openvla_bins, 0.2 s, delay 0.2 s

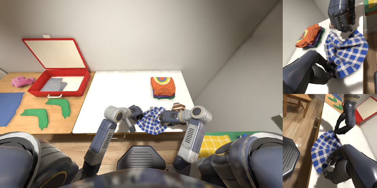R 161 196 614, 0 58 81, -94 -27 19, 21, tips 15 29 124, 21 65 125, 4 65 125, -12 65 122, -27 67 109. L -29 164 640, 0 58 81, -77 52 -37, 0, tips 14 -43 124, 22 -49 125, 8 -51 127, -12 -47 121, -28 -49 109. Base. Head 0 54. Camera 1430, 0 -58 -81

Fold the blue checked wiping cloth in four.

125 134 134 128 122 119 56 128 128 128 128 128 128 128 128 128 128 128 128 128 128 128 128 128 128 128 128 128 0 128 128 128 128 128 128 128 128 128 128 128 128 128 128 128 128 128 128 128 128
